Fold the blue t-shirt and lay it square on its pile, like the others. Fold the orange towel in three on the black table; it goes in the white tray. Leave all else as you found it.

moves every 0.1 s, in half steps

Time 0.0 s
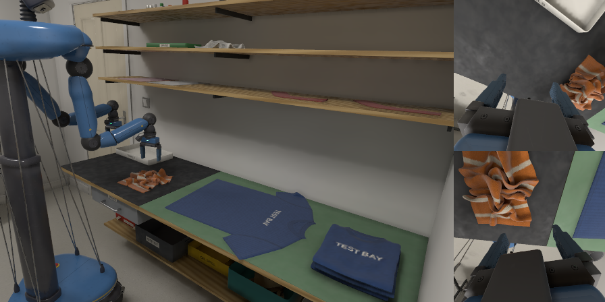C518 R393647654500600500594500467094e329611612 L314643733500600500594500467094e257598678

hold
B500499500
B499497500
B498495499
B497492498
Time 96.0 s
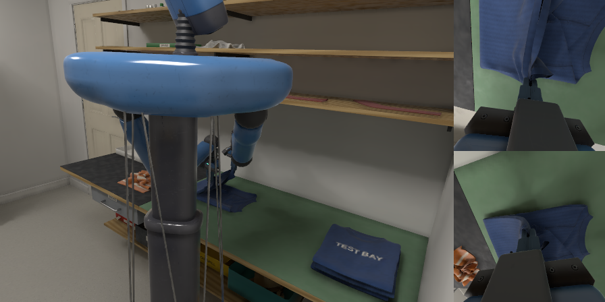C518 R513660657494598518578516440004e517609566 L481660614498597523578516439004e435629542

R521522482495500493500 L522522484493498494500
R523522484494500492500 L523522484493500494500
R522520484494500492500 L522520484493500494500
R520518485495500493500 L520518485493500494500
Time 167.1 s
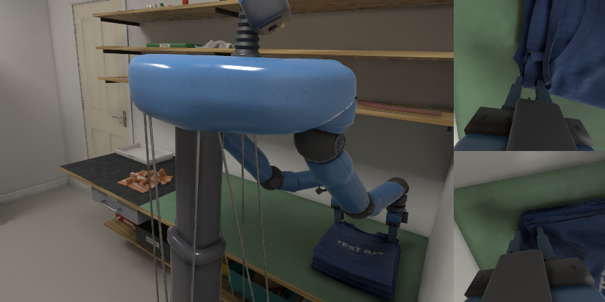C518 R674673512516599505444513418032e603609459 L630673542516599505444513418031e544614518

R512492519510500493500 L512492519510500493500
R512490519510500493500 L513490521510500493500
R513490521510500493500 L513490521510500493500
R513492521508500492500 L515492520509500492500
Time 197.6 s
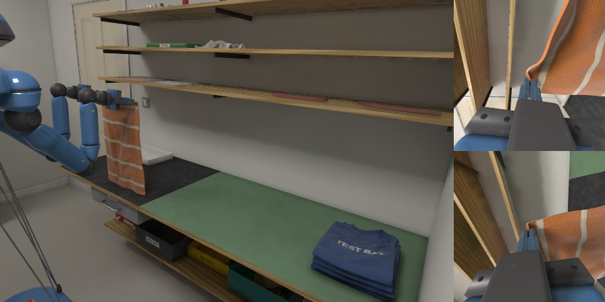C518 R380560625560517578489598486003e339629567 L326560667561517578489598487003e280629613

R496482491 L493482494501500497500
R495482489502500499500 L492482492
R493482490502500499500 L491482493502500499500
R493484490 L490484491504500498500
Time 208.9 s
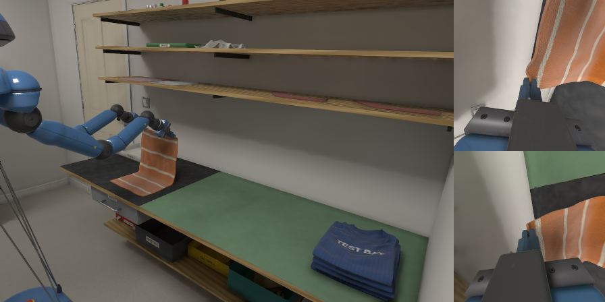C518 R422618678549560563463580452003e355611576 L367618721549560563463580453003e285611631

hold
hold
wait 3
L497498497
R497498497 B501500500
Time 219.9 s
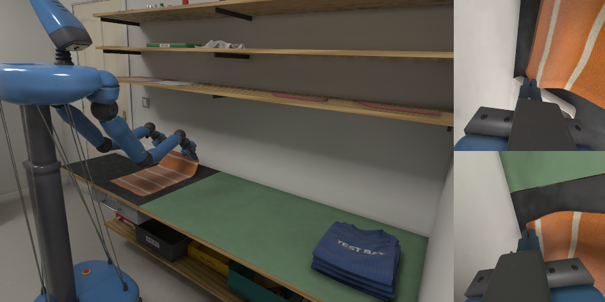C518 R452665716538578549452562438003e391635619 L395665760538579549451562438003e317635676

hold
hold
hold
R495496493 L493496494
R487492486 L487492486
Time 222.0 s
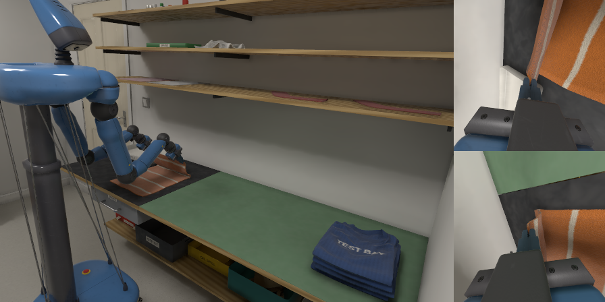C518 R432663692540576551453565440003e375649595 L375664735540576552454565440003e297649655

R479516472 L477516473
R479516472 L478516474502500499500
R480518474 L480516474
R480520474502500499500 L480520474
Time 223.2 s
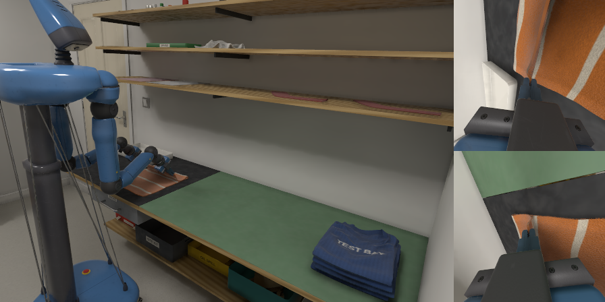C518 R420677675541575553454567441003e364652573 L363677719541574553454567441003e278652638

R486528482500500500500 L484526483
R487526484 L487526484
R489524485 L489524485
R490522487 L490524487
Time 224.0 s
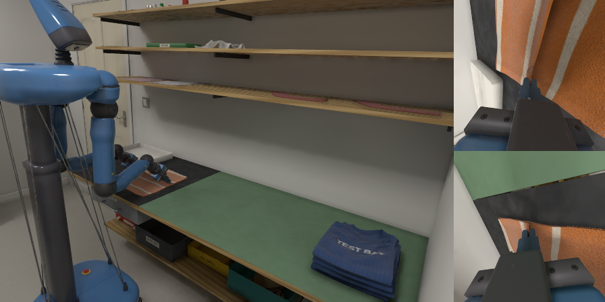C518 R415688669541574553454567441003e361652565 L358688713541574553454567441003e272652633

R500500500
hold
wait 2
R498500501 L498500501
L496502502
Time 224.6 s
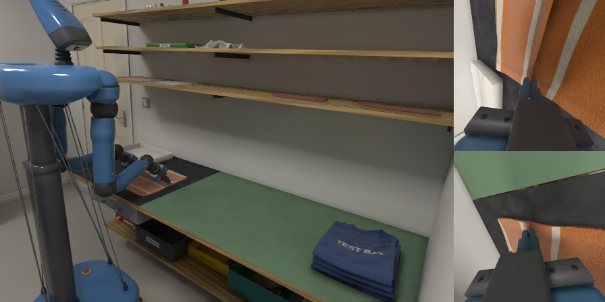C518 R415688669541574553454567441003e361652565 L358688713541574553454567441003e272652633

R498502501
R496502502500500500510 L498502501500500500510
R498500501500500500505 L497500499500500500505
R497500499500500500514 L497500499500500500514
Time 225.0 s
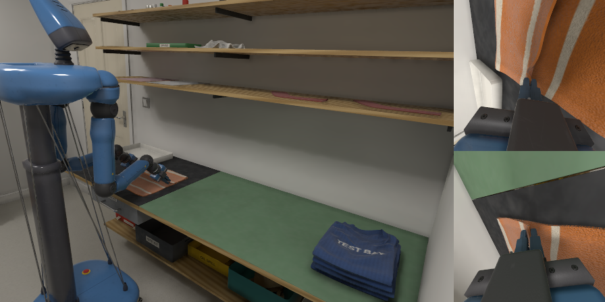C518 R414688670541574553454567441013e361652564 L357689713541574553454567441007e271652632

hold
L500498500
R500498500
L500498500
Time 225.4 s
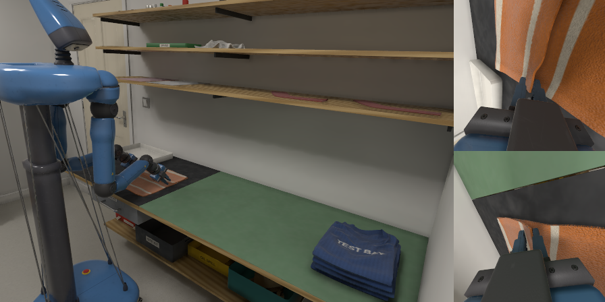C518 R414688669541574553454567441017e361652564 L357688713541574553454567441017e271652632

hold
R500500500500500500507 L499500498500500500507
hold
R499498498
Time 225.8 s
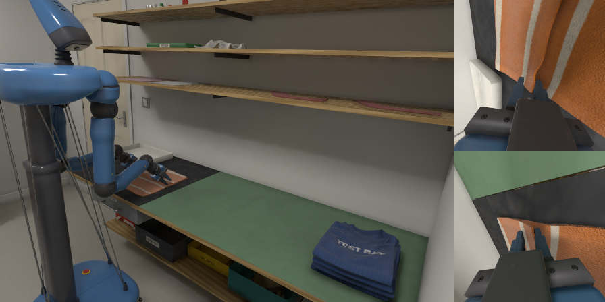C518 R414688669541574553454567441024e361652564 L357688713541574553454567441024e271652632

hold
hold
L497498499
R497500497 L497498497
R491498489 L491498489
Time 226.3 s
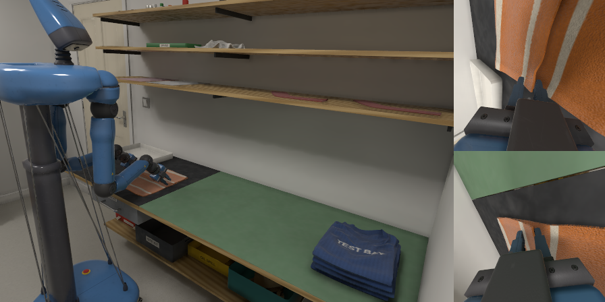C518 R414688669541574553454567441024e361652564 L357688713541574553454567441024e271652632

R485496480498500501500 L485496480498500501500
R480494474 L480494474
R479492472498500501500 L479492472498500501500
R486496482 L486496482
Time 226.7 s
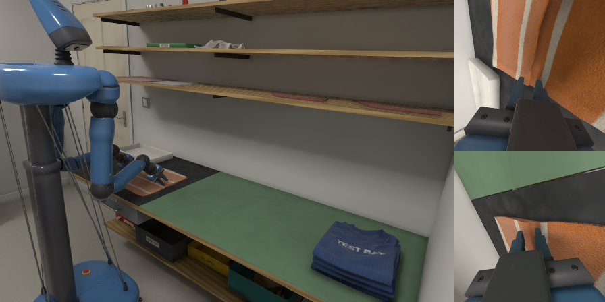C518 R410687664541575552454566441024e359651558 L353687708540575552454566440024e266651629

hold
hold
hold
L500500500
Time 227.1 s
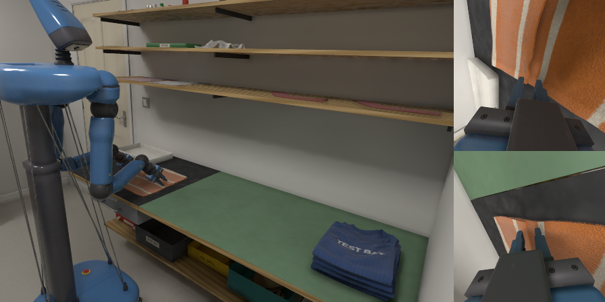C518 R409687663540575552454566440024e359651558 L352687707540575552454566440024e266651628

hold
hold
R502500499
hold
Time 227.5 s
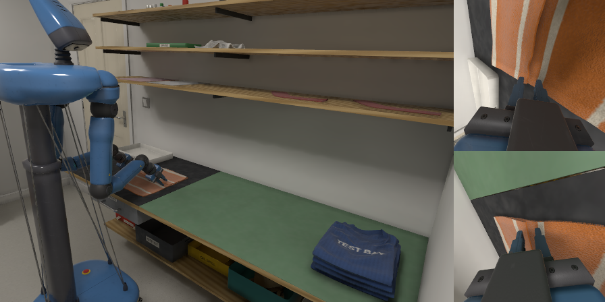C518 R409687663540575552454566440024e359651558 L352687707540575552454566440024e265651628

hold
hold
R490492487493500505503 L490492487493500505503
R481484476487500510505 L481484476487500510505
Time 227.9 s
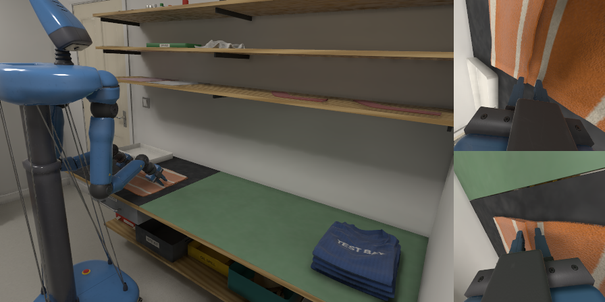C518 R409687662539577550453564439024e359651558 L352686706539577550453564439024e265651628

R477476473486500513500 L477478473486500513500
R479474470486500513508 L477474473486500513507
R480474469485500511500 L477474471485500511500
R479476470485500511503 L476476469485500511503
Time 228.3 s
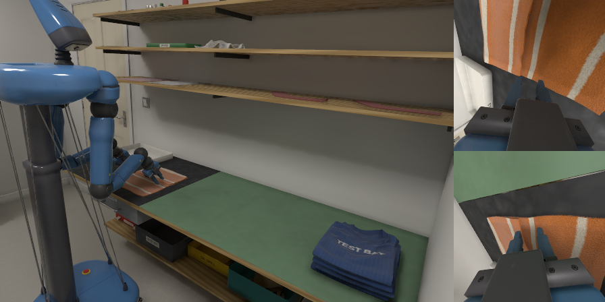C518 R404681655532585541448552432032e359651558 L346681700532585541448552433032e266651629

R475482467484500513500 L473482468484500513500
R474488463482500514503 L473486466482500514503
R473490462480500515500 L471490462480500515500
R470490461480500515503 L470492461478500516503
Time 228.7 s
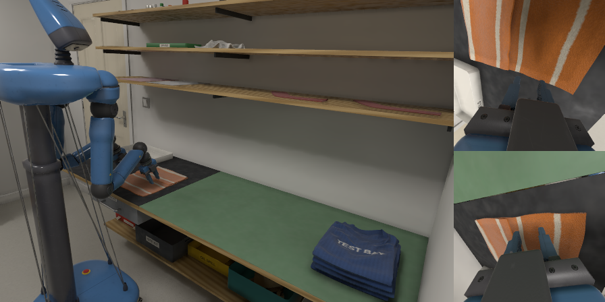C518 R398678647523593529443537426038e360651560 L340678692523593529443537426038e267651630

R469492459480500515500 L470492461478500516500
R472496460480500515500 L469494463481500517500
R476498464482502514500 L473498466484500513500
R479502470486502513500 L479502470485500511500
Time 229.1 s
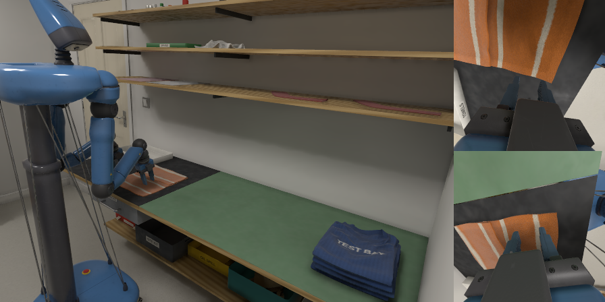C518 R392677638512598515440520423041e360652561 L334677683512598515440520422041e268651631

R480504474489500509500 L480504474489500509500
R482506477490500507500 L482506477491500508500
R484510478492500506500 L482510479492500506500
R487514479492500508500 L486514482492500506500
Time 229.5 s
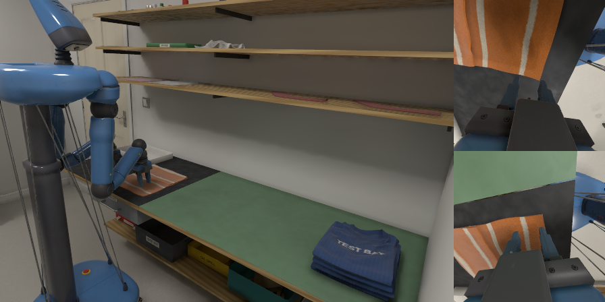C518 R388678633506599508439510421041e359651559 L329678678506600508439510421041e267651630

R488516483492500508500 L487516484493500505500
R488516488493500505500 L490516487493500505500
R492510492 L494510492
hold
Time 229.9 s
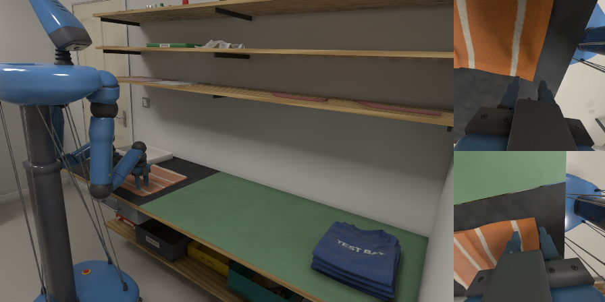C518 R385681630503600503439504421041e359651558 L327681675503600503439504421041e266651629

L500500500
hold
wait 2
R499506498 L499506498
R496514495498500501500 L497512497
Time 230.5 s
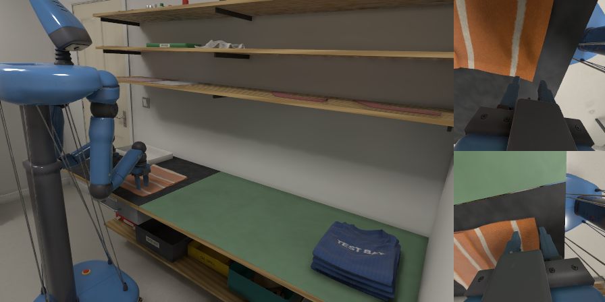C518 R385682630503600504439504421041e359651557 L327681675503600503439504421041e265651629

R495520493 L497518497
R496522495 L498524496
R497524497 L499526498
R498526496 L497524499
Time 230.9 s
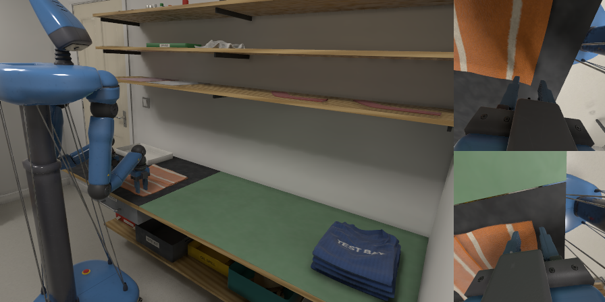C518 R384686629502600502439503421041e358650555 L327686674503600503439504421041e263650627

R499526498 L497524499
R500524500 L500524500
R500522500 L500522500
R500518500 L500518500
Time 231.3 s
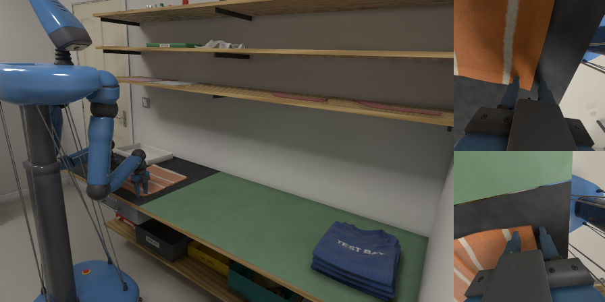C518 R384692629502600502439503421041e358650553 L327692674503600503439504421041e262650626

R500510500 L500510500
L500504500
hold
L500502500499500503500
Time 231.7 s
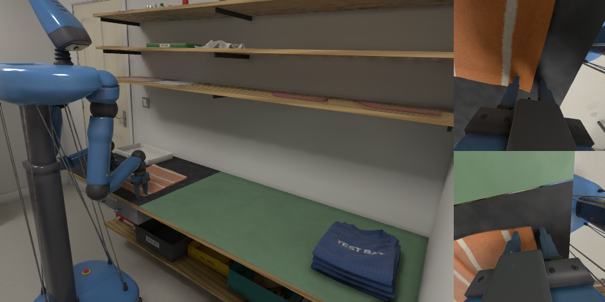C518 R384693629503600503438504421041e357650553 L326693674503600503439505421041e262650626

hold
hold
R500504500498500501497 L500502500498500501497
hold
R500504500500500500494 L500502500500500500494
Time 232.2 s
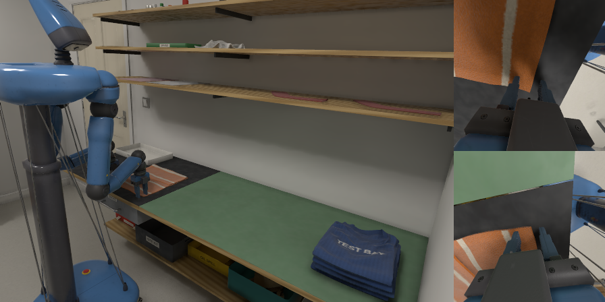C518 R384693629503600503438504421038e357650553 L326693674502600503439504421041e262650626

R500504500 L503502501
R500504500498500501496 L501504502498500501496
L501502502500500500500
R500504500500500500495 L501502502500500500497
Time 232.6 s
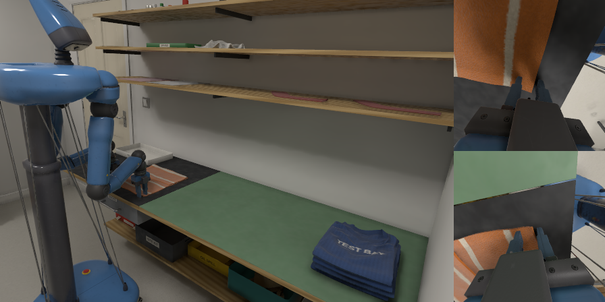C518 R385693629503600504438505421032e357650553 L327693675503600504439505421032e262650626

R501504502
R501504502498498501496 L503502501500500500496
L503502503
R501504502500500500495 L503502503500500500494
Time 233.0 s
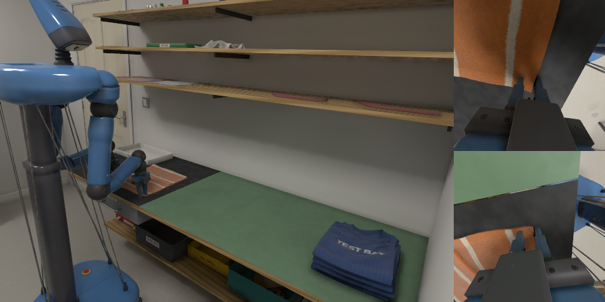C518 R385693630504600504439506421024e358650553 L327693675503600504439505421025e263650626

R503504503
R503504503501500502495 L503502503500500500496
L504504505
R504506505500500500495 L504504505502500499495
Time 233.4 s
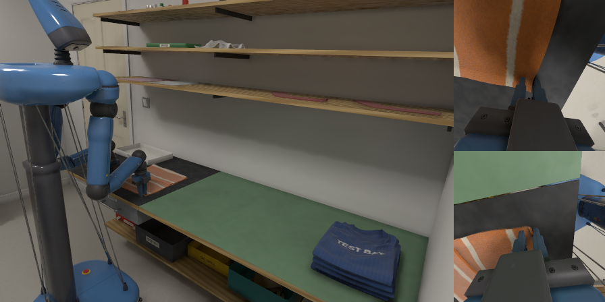C518 R385693630503600505439506421017e357650554 L328693676503600505439506421018e263650627

L505502507
R505504507499500498496 L505502507500500500494
L508504508
R506506508502500499496 L508504508501500497497
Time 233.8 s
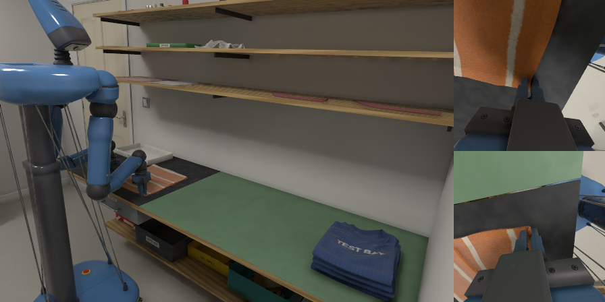C518 R386693631504600505439506421012e358650554 L328693676503600505439506421011e263650627

hold
R504504505500502500497 L505504507500500500497
R505504507 L507504506
R505504507 L509504505
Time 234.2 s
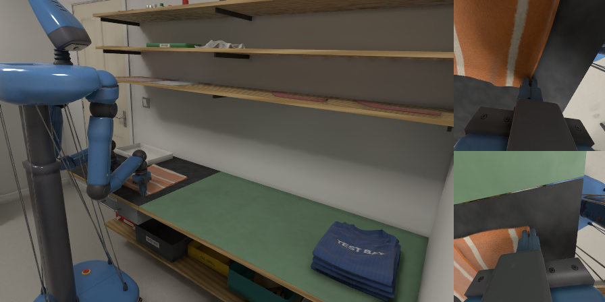C518 R386693632504600505438507421003e358650555 L328693678504600506439507421005e264651627

R508504508 L508504503
hold
L504504500
hold
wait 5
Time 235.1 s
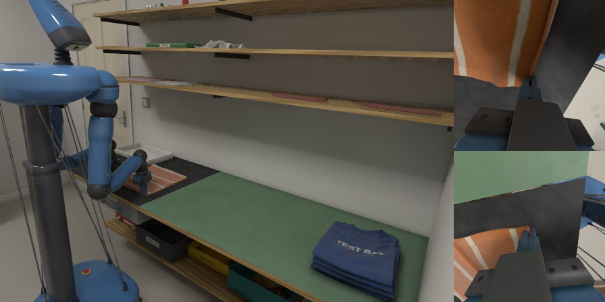C518 R387693632504600505439507421003e358651555 L329693678504600506439507421004e265651628

R504494505503500497500 L504492500501502497500
R507482506505500496500 L505482502505502496500
R505474507507500495500 L506474504507500495500
R505470507508500494500 L505470507506500493500
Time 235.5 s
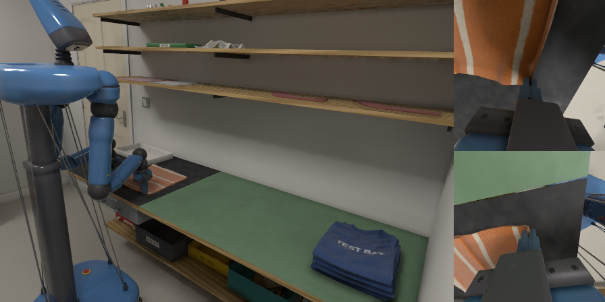C518 R388690633507599509439511422003e358650555 L330690679506599509439511421004e264651627

R505468507508500492500 L505468507508500492500
R506468508508500492500 L506468508508500494500
R510468513508500494500 L507468512508500494500
R513466516508500494500 L512468517508500494500
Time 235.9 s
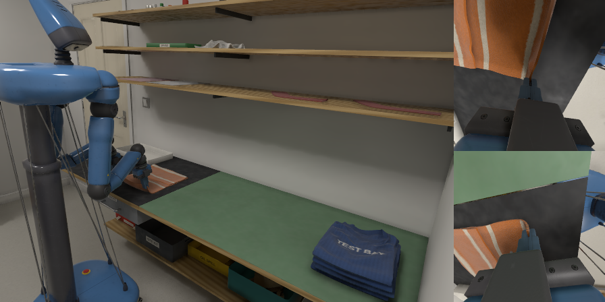C518 R389683635512598515440519423003e358650555 L331682681512598515440519422004e264651627

R515466520508500492500 L516466522508500494500
R519466524509500492500 L519464524509500492500
R521468528510500493500 L520468526509500492500
R521470528508500494500 L521470528508500494500
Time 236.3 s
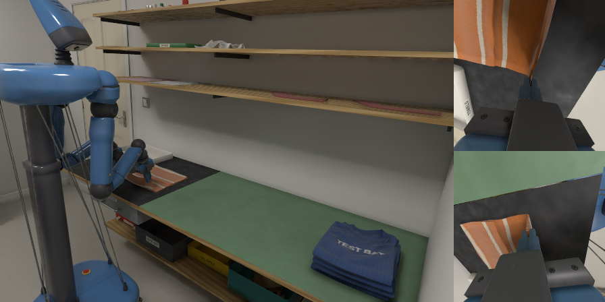C518 R393675641517596522441527424003e359651559 L335675686517596521441527424003e267651630

R521472528505500496500 L521472530
R523476529503500497500 L523476529504500498500
R525478533 L524478531
R525480533502500499500 L524480531501500497500
